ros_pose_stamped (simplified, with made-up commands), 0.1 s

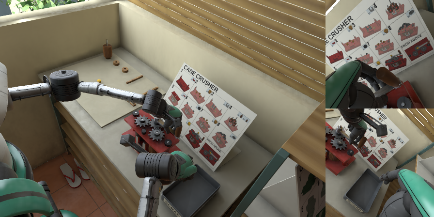R 432 -288 263, 0 1 -100, 98 18 0, 96, tips 15 -12 123, 23 106 124, 6 106 125, -10 40 66, -21 39 60. L 618 -88 162, 0 1 -100, -100 -10 0, 11, tips 15 -33 124, 24 -59 125, 6 -59 125, -10 -41 58, -21 -41 53. Base. Camera 159 -502 846, 51 52 -68, 77 -63 9
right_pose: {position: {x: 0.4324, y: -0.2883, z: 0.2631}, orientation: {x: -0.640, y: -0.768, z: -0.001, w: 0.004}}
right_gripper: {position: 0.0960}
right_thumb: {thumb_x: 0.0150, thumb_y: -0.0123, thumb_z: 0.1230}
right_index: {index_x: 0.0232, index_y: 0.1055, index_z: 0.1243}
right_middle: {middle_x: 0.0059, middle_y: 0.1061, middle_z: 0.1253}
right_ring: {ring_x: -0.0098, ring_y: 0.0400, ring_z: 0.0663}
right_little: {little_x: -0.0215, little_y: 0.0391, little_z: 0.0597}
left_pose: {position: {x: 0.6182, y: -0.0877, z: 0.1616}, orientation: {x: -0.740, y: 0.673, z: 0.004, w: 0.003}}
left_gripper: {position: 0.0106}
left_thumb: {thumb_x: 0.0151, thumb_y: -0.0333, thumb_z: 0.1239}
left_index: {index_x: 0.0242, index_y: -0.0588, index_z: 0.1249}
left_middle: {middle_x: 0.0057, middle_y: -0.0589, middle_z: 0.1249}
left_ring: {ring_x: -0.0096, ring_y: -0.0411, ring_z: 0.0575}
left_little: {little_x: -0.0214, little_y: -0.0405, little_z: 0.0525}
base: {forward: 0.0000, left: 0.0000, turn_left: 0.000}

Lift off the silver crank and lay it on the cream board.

right_pose: {position: {x: 0.4322, y: -0.2885, z: 0.2631}, orientation: {x: -0.640, y: -0.768, z: -0.001, w: 0.004}}
right_thumb: {thumb_x: 0.0149, thumb_y: -0.0119, thumb_z: 0.1231}
right_index: {index_x: 0.0231, index_y: 0.1056, index_z: 0.1243}
right_middle: {middle_x: 0.0059, middle_y: 0.1062, middle_z: 0.1253}
right_ring: {ring_x: -0.0098, ring_y: 0.0400, ring_z: 0.0661}
right_little: {little_x: -0.0213, little_y: 0.0391, little_z: 0.0596}
left_pose: {position: {x: 0.6179, y: -0.0881, z: 0.1656}, orientation: {x: -0.740, y: 0.673, z: 0.003, w: 0.002}}
left_gripper: {position: 0.0000}
left_thumb: {thumb_x: 0.0171, thumb_y: -0.0545, thumb_z: 0.1157}
left_index: {index_x: 0.0218, index_y: -0.0487, index_z: 0.1210}
left_middle: {middle_x: 0.0054, middle_y: -0.0488, middle_z: 0.1202}
left_ring: {ring_x: -0.0101, ring_y: -0.0416, ring_z: 0.0564}
left_little: {little_x: -0.0214, little_y: -0.0414, little_z: 0.0507}
